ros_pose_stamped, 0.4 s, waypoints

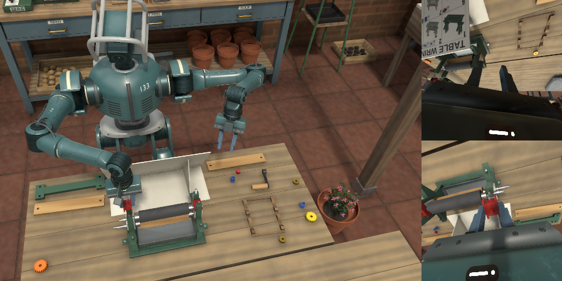R 524 -64 259, 0 0 -100, -1 -100 0, 29. L 386 326 312, 36 -21 -91, 50 87 -1, 37. Base. Camera 1301 -16 1372, -66 20 -73, 24 97 5
right_pose: {position: {x: 0.5239, y: -0.0637, z: 0.2592}, orientation: {x: 1.000, y: -0.005, z: 0.001, w: 0.001}}
right_gripper: {position: 0.0292}
left_pose: {position: {x: 0.3860, y: 0.3261, z: 0.3121}, orientation: {x: 0.252, y: 0.944, z: -0.058, w: 0.206}}
left_gripper: {position: 0.0372}
base: {forward: 0.0000, left: 0.0000, turn_left: 0.000}

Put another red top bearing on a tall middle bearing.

right_pose: {position: {x: 0.5239, y: -0.0637, z: 0.2472}, orientation: {x: 1.000, y: -0.005, z: 0.002, w: 0.000}}
right_gripper: {position: 0.0000}
left_pose: {position: {x: 0.3850, y: 0.3261, z: 0.3121}, orientation: {x: 0.252, y: 0.944, z: -0.059, w: 0.206}}
base: {forward: 0.0000, left: 0.0002, turn_left: 0.000}
